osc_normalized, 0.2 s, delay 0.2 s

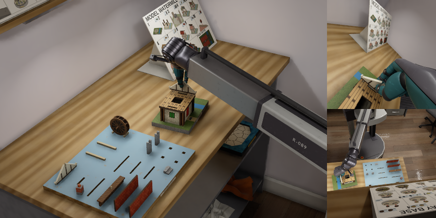R 662 -529 986, -2 -2 -100, -14 -99 2, 1, tips 15 39 122, 23 55 121, 6 55 124, -8 28 65, -17 31 57. Base. Camera 336 1049 1954, 20 -80 -56, -97 -24 -2

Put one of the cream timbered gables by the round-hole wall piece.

[-0.004, 0.004, -0.018, 0.000, 0.000, 0.000, 1.00, 0.000, -0.009, 0.009, 0.000, 0.000, 0.000, 0.000, 0.000, 0.000, 0.000, 0.000, 0.000, 0.000, 0.000, 0.000, 0.000, 0.000, 0.000]
